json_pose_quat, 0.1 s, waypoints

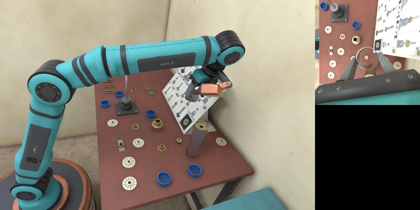R 772 127 270, -19 33 -93, 87 50 0, 57. Camera 559 -475 624, 9 81 -58, 99 -4 11
{"arm": {"position": [0.772, 0.127, 0.270], "rotation": [0.166, -0.491, -0.850, -0.096], "gripper": 0.057}}

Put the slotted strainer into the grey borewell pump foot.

{"arm": {"position": [0.700, 0.177, 0.276], "rotation": [0.165, -0.491, -0.850, -0.096], "gripper": 0.052}}
